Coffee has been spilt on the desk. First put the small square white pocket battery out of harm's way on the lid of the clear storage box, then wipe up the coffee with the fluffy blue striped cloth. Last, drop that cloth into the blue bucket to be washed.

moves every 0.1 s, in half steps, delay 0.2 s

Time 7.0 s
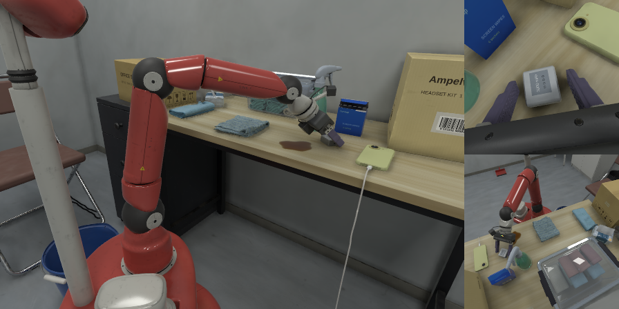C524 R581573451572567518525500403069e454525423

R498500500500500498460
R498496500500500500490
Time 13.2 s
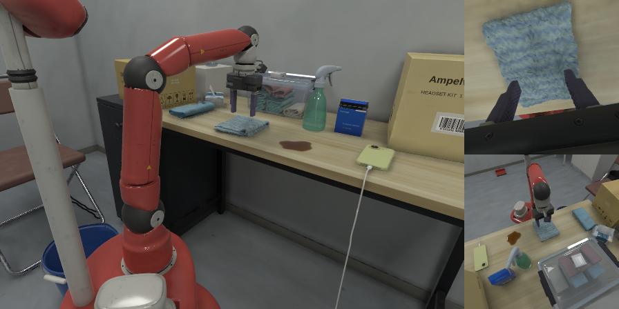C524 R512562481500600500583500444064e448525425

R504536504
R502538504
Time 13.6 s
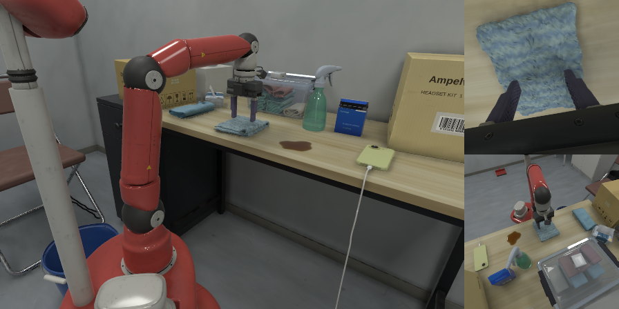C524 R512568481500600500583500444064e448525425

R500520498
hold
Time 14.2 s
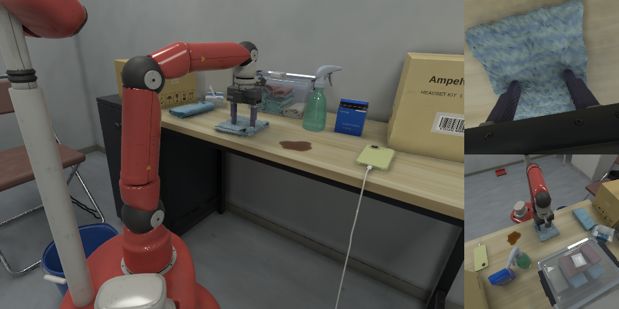C524 R512573482500600500583500444064e448525424

R502504498500500500490
R502504498500500500490
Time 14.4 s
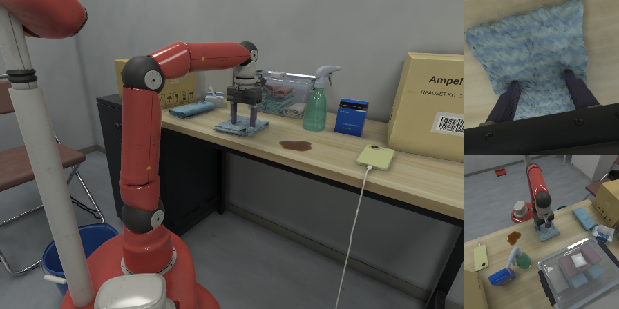C524 R512573482500600500583500444064e448525424

R502504498500500500490
R502504496500500500490
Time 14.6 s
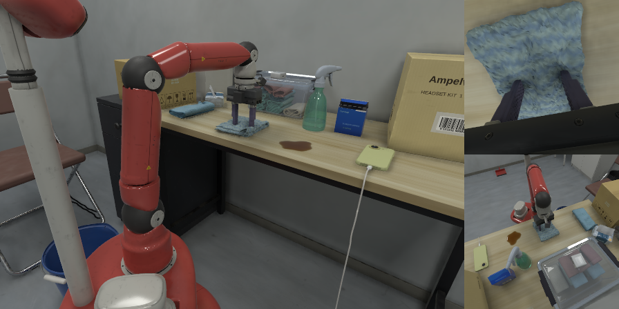C524 R512573482500600500583500444053e448525424

R502504496500500502490
R502504496500500502490
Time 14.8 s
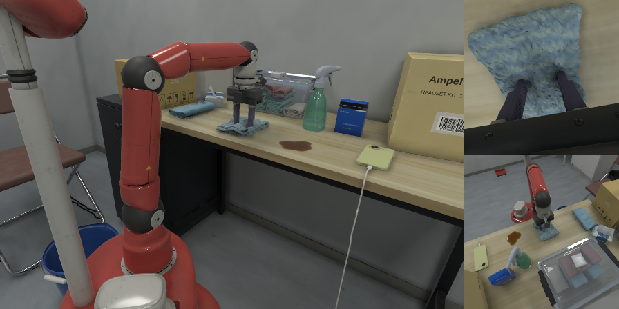C524 R513573481501600500583499444042e448525424

R502504498500500500490
R502504498500500500490
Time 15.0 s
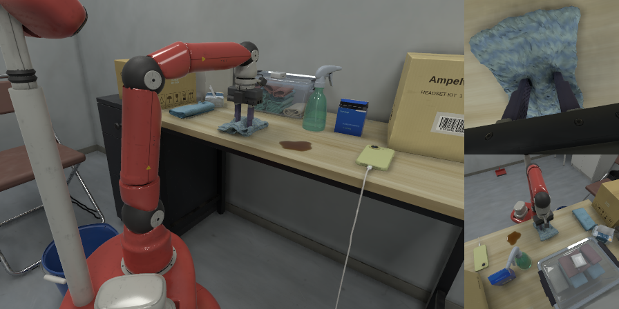C524 R513573481500600500583500444032e448525424

R502504496500500500490
R502504496500502500490
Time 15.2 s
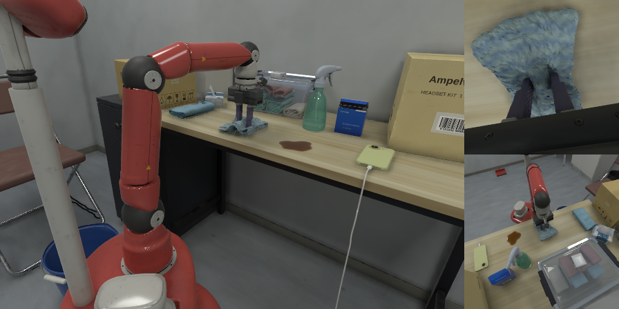C524 R513573481500600500583500444024e448525424

R502500496500502500490
R507488493498500500491
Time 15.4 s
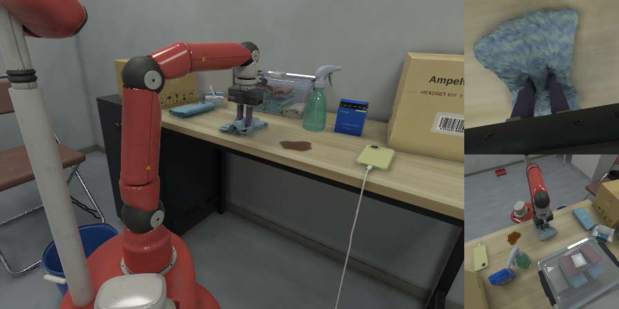C524 R513573481500600500583500444018e448525424

R512472485498502500492
R523458473500504500493
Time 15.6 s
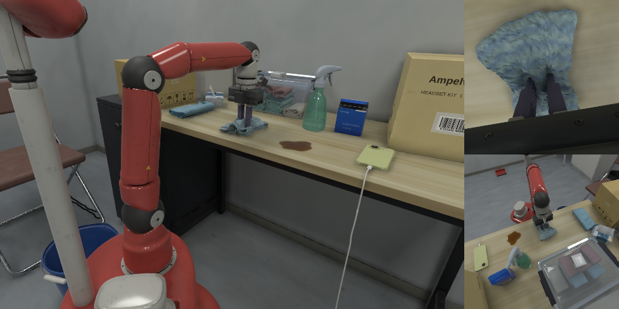C524 R513573480500600500583500444015e448525424

R537452456500504500493
R551466442500504500500
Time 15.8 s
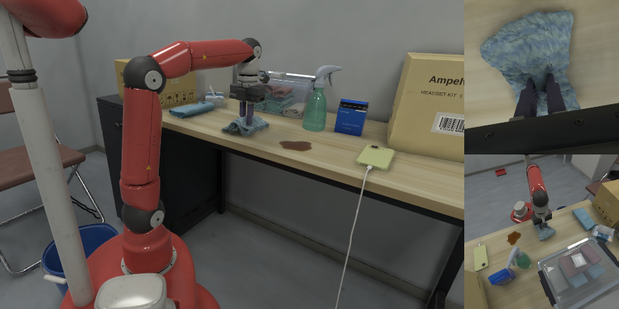C524 R515569479500600500582499443014e448525424

R560486435500504500500
R558508436500504500500
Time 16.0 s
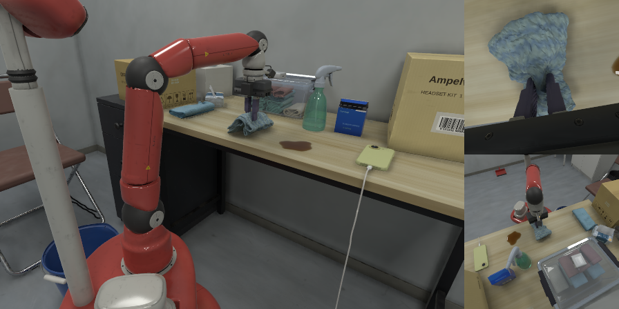C524 R520564473500600500582500442014e450525425

R549522445500504500500
R533532462
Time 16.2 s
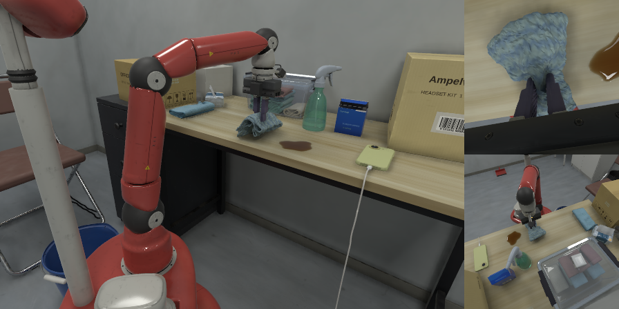C524 R526564466500600500581500441014e452525426

R518536480
R507532493
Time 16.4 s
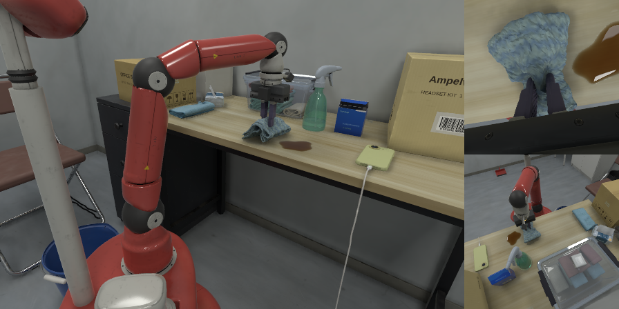C524 R531567461500600500580500440014e453526426

R500524496500502500500
R498512498
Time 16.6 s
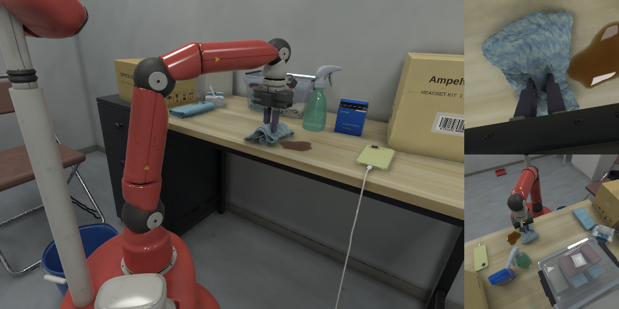C524 R533571459500600500580500440014e454526426

hold
hold
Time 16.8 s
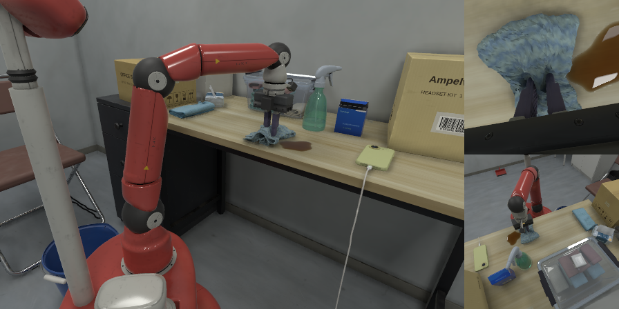C524 R533573459500600500580500440013e454526426

R505504495
R516504488
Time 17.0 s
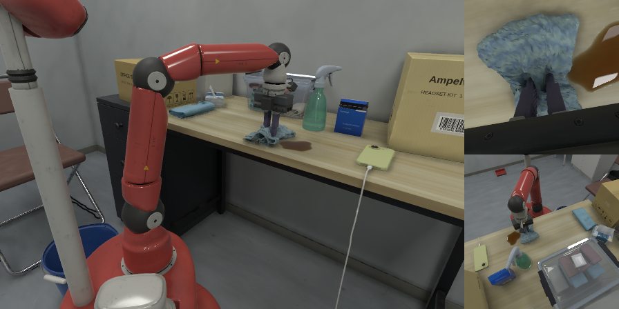C524 R533573459500600500580500440013e454526425

R526504481
R531504477
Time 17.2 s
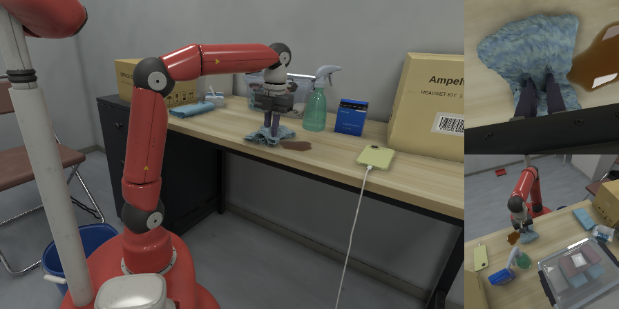C524 R534573458500600500580501440013e454526426

R531504475
R529504477
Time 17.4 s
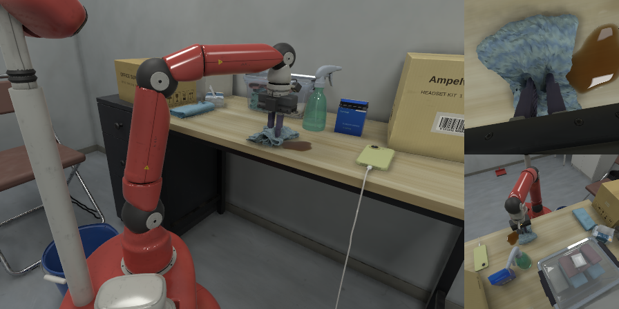C524 R536573456499600500580501440013e455526427

R529504477
R531504475
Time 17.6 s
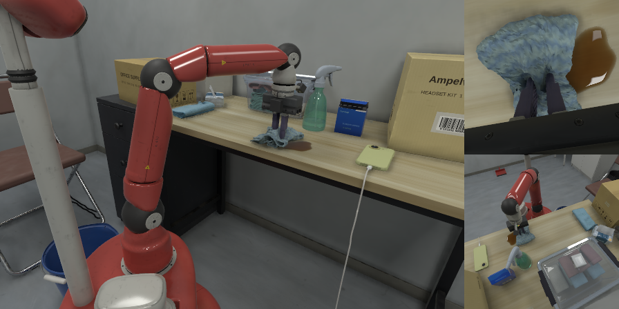C524 R540573454499600500580501440013e457526428

R531504475
R531504477
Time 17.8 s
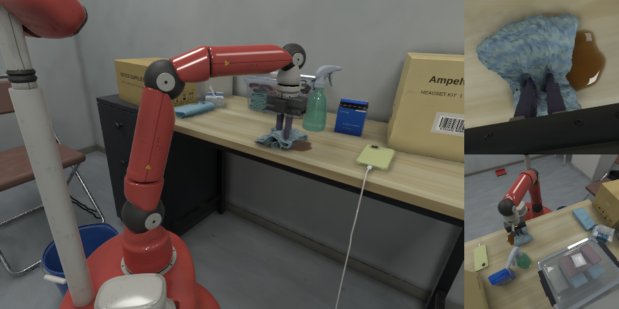C524 R542573452499600500580501440013e459527429

R531504475
R531504475
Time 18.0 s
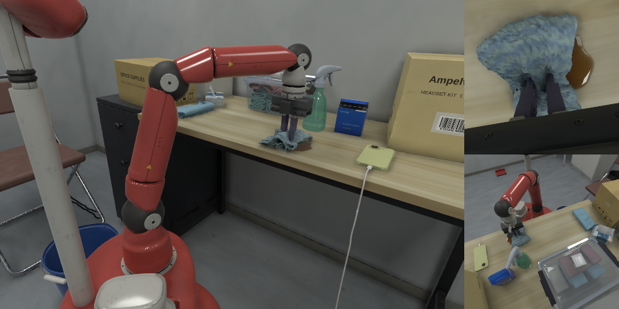C524 R546573450499600500580501440013e462528430

R531504475
R531504475
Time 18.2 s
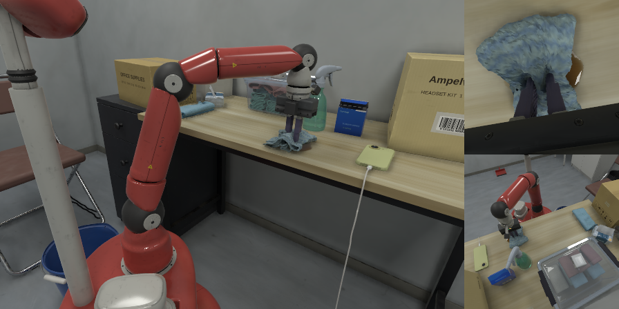C524 R549573447499600500580501440013e464529431

R529506475
R529504475
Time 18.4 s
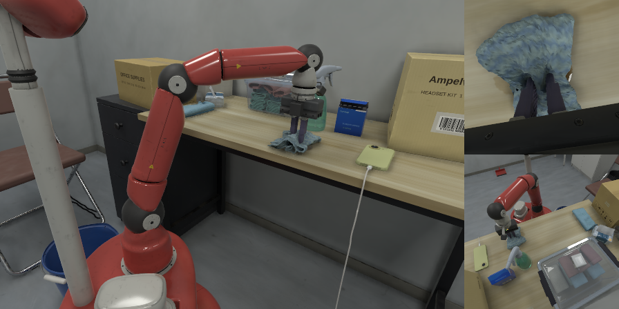C524 R552573445499600500580501440013e467529432

R531504477
R531504475
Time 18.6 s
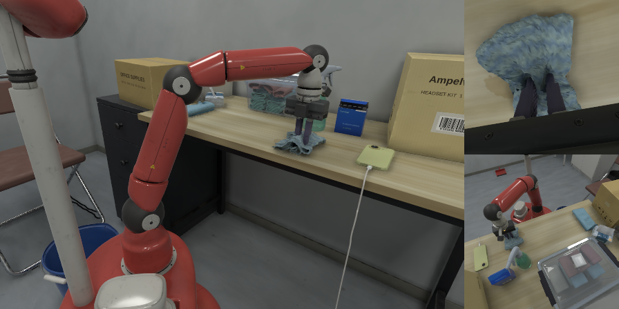C524 R555573442499600500580501440013e470530432

R531504475
R531506475
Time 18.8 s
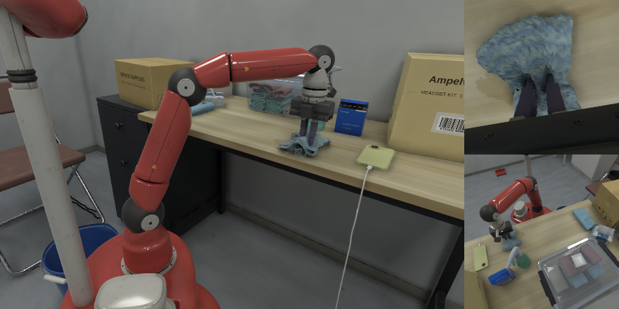C524 R558573440499600500580501440013e473532433

R529504477
R531504475
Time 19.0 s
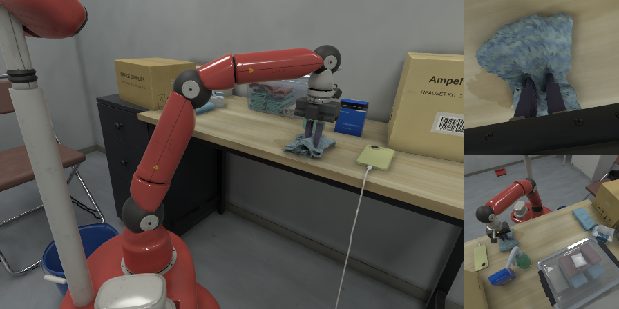C524 R561573438499600500580501440013e476533433

R531504475
R527504479
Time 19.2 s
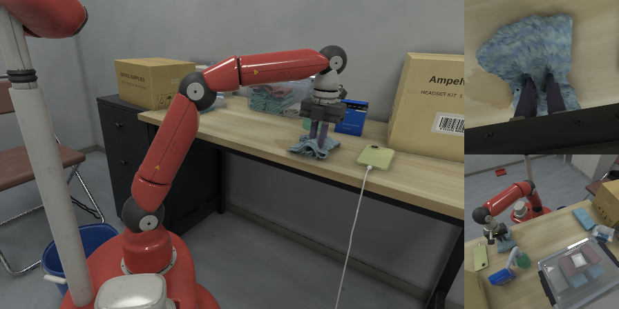C524 R564573436499600500580501440013e479534433

R511504489
R489504507
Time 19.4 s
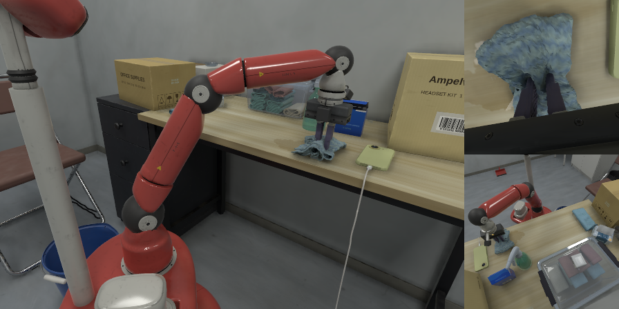C524 R567573433499600500580501440013e483536433

R471504523
R458504533
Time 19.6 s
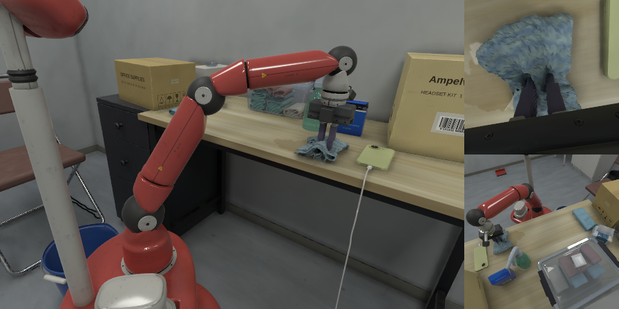C524 R568573433499600500580501440014e484537433

R455502537
R455504537
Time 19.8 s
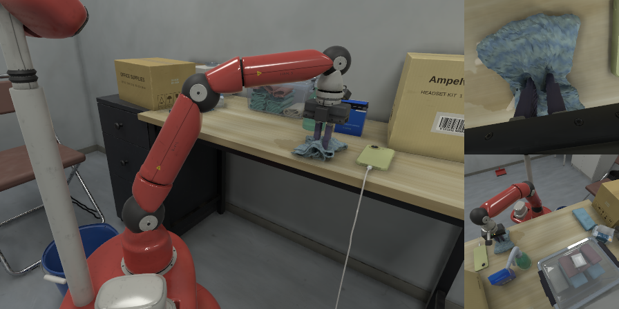C524 R565573435500600500580500440013e481535433

R456504535
R455504537
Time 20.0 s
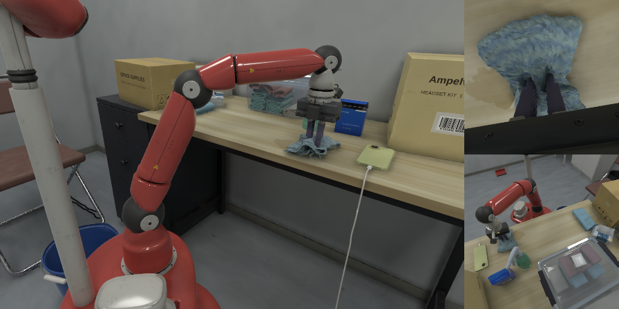C524 R560573439500600500580500440013e476533433

R455504537
R455504537
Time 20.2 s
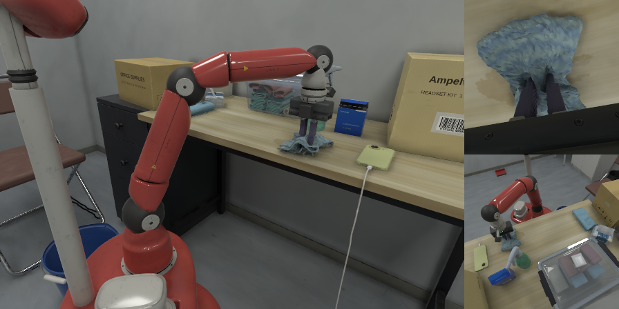C524 R556573442500600500580500440013e472531433

R453504537
R453504537
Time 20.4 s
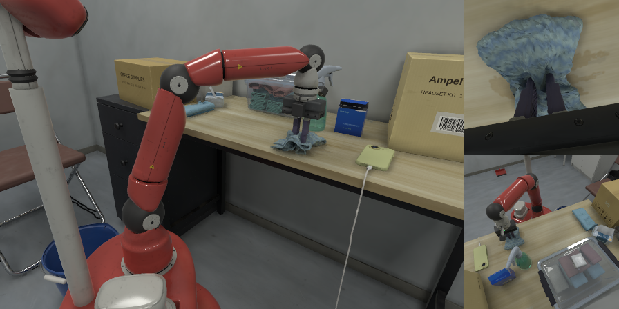C524 R552573445500600500580499440013e468530432

R453504537
R455504537
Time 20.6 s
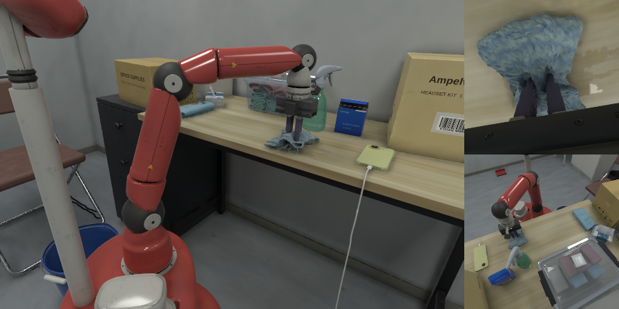C524 R547573449500600500580500440013e464528431

R455504537
R455504537
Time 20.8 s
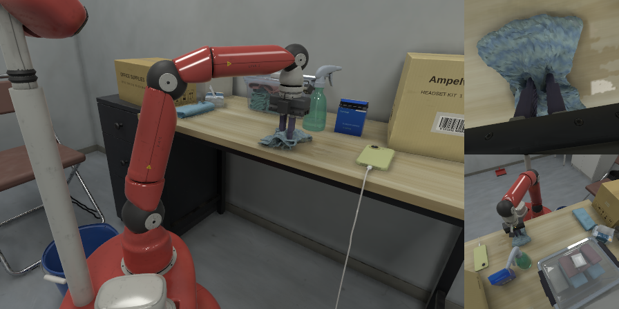C524 R543573452500600500580500440013e461527430

R453506537
R453504537
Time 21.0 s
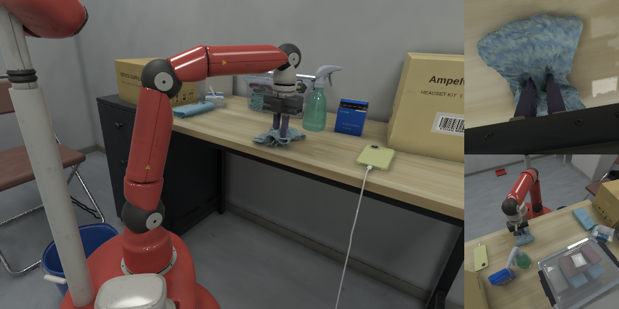C524 R539573456500600500580500440013e458527428

R458504535
R462506532
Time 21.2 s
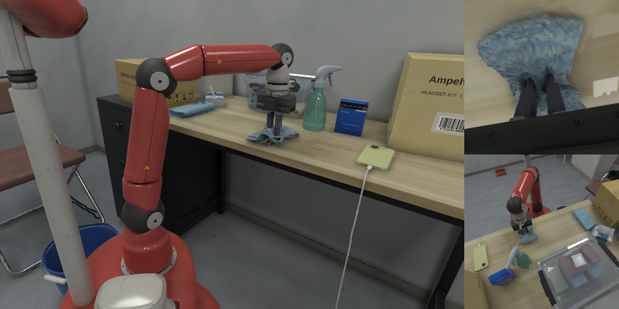C524 R534573459500600500580499440013e455526427

R473506523
R484504512
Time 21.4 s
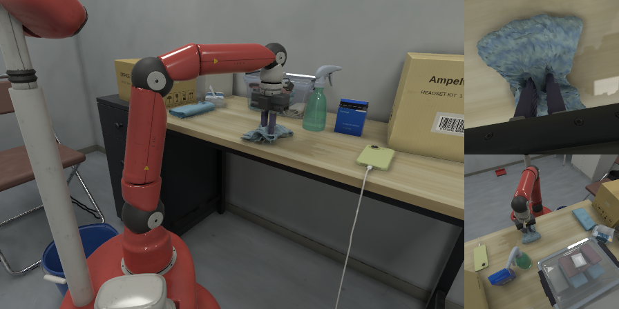C524 R530573463500600500580500440013e453525425

hold
hold
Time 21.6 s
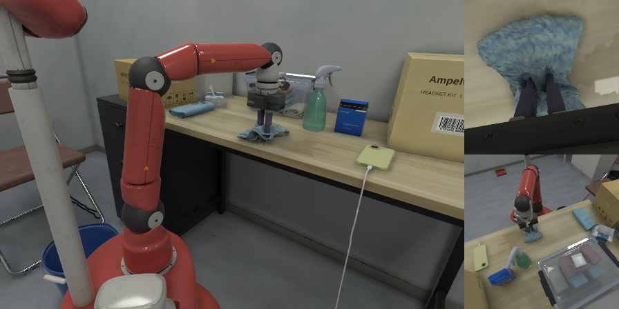C524 R528573464500600500580500440013e452525425

hold
R492480503
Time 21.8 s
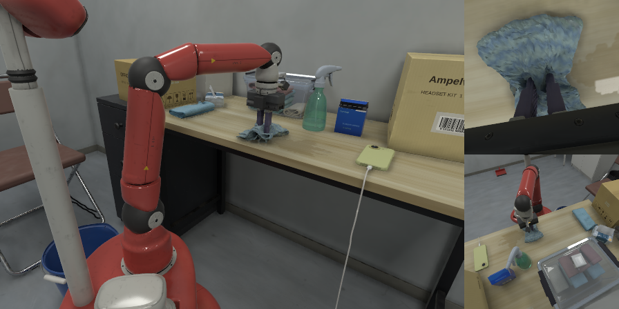C524 R528573464500600500580500440013e451525425

R479458506
R461438509500500500500
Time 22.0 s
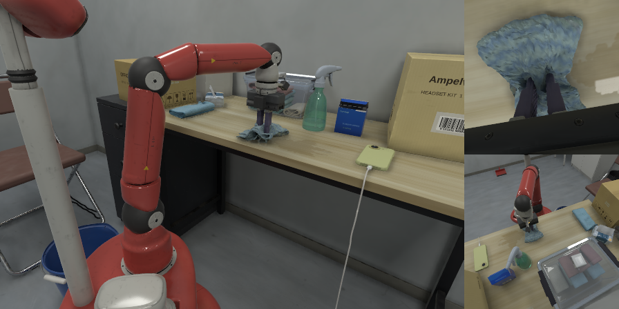C524 R528573464500600500580500440013e451525425

R440430513500498500500
R416446516500494500500
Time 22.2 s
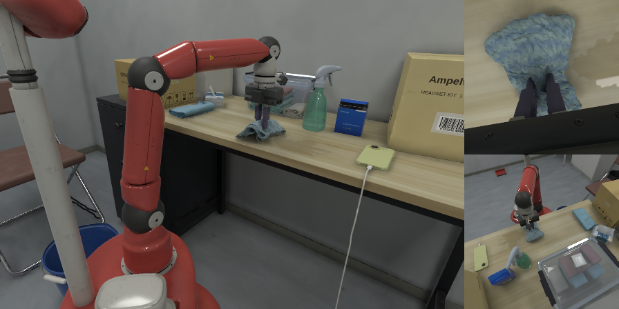C524 R525567465500600500580500440014e451525424

R399470518500490500500
R391488521500490500500
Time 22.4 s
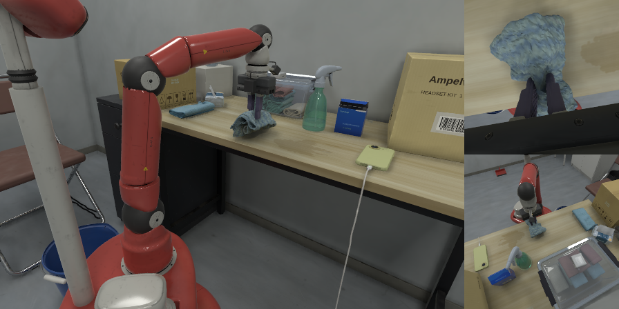C524 R518560467500600500581500441014e449525422

R391496521500490500500
R389500521500488502500
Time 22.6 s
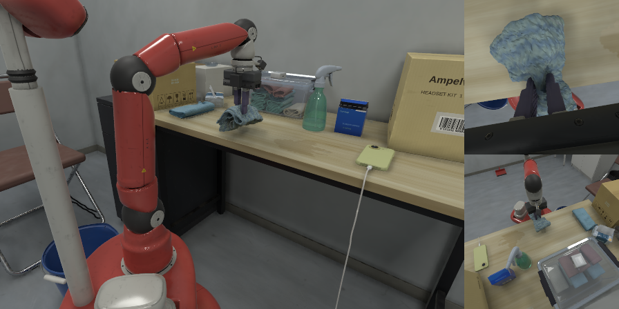C524 R507558469500600500583500444014e444524417

R391500521500488502500
R391500523500488502500
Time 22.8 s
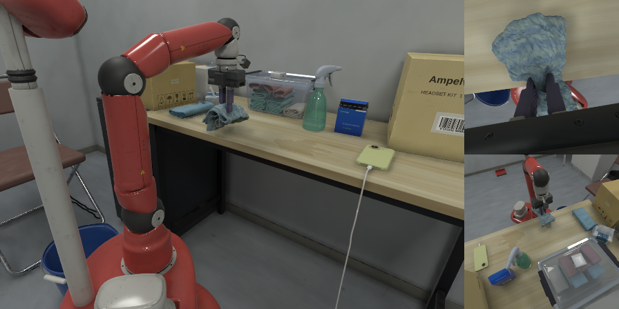C524 R495558471501600500585499447014e440524411

R391500523500488502500
R391500521500488502500
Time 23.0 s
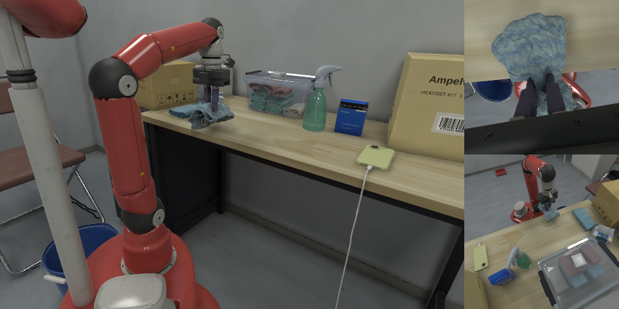C524 R483558474500600500587499451013e437525406

R391500521500488500500
R391500521500488500500
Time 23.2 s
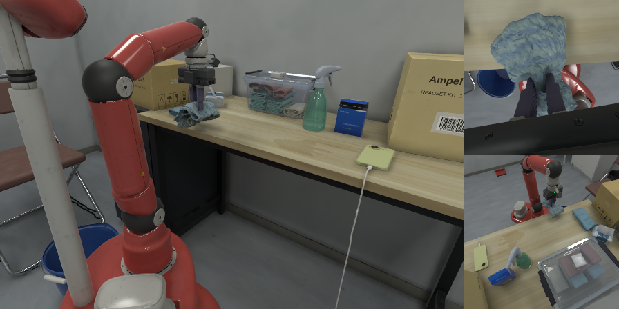C524 R471558476500600500589500455013e435525402

R391500523502488502500
R391502523502486502500
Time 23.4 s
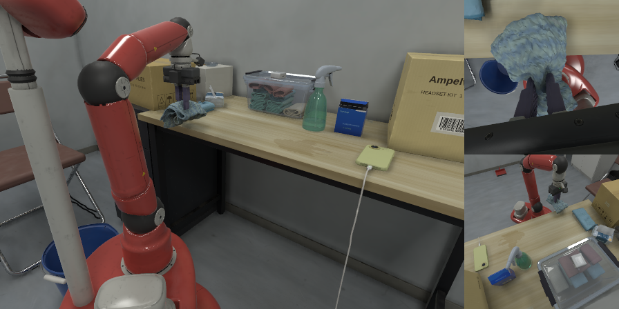C524 R459558478501600499591499458013e434526400

R391506521500486502500
R393512520500488502500
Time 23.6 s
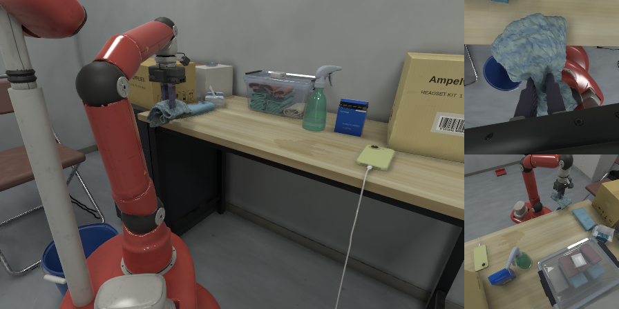C524 R447558481501600500592500462013e434526399

R395520516500488502500
R396534510500486502500
